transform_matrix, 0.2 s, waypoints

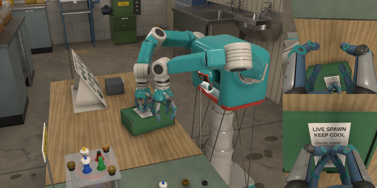R 502 39 86, -1 3 -100, 80 -60 -2, 2, tips 0 -9 118, 7 0 117, 0 7 117, -8 0 116. L 488 272 177, 1 6 -100, 72 69 5, 63, tips 0 38 123, 38 0 123, 0 -38 123, -39 0 124. Base. Camera 875 1257 777, -26 -87 -43, -95 30 -3
right matrix: 0.600 0.800 -0.005 0.502 0.799 -0.600 0.030 0.039 0.021 -0.023 -1.000 0.086; gripper: 0.002; thumb: 0.000 -0.009 0.118; index: 0.007 0.000 0.117; middle: 0.000 0.007 0.117; ring: -0.008 0.000 0.116
left matrix: -0.692 0.722 0.011 0.488 0.722 0.690 0.056 0.272 0.033 0.046 -0.998 0.177; gripper: 0.063; thumb: 0.000 0.038 0.123; index: 0.038 0.000 0.123; middle: 0.000 -0.038 0.123; ring: -0.039 0.000 0.124
base: 0.000 0.000 0.000

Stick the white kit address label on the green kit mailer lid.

right matrix: 0.600 0.800 -0.005 0.502 0.799 -0.600 0.030 0.039 0.021 -0.022 -1.000 0.087; gripper: 0.026; thumb: 0.000 -0.020 0.123; index: 0.021 0.000 0.123; middle: 0.000 0.021 0.123; ring: -0.020 0.000 0.123
left matrix: -0.680 0.733 0.009 0.488 0.733 0.678 0.058 0.272 0.036 0.046 -0.998 0.178; thumb: 0.000 0.038 0.124; ring: -0.039 0.000 0.123
base: 0.000 0.000 -0.001
